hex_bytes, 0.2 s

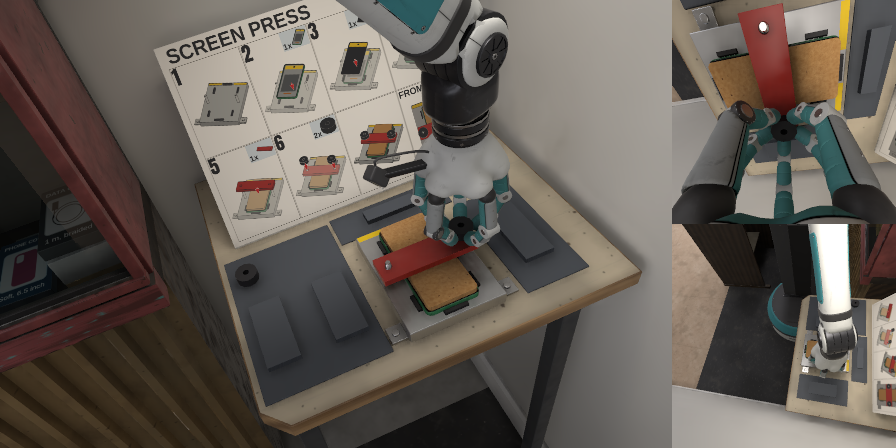R 76 510 468, 0 100 0, 68 0 73, 25, tips 0 -21 146, 19 -7 146, 12 16 146, -12 17 146, -19 -6 146. Camera 575, -12 71 69, 99 17 0

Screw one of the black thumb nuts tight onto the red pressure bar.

8057FF80280F7F9D08EEE800800800800800800800800800800800800800800800
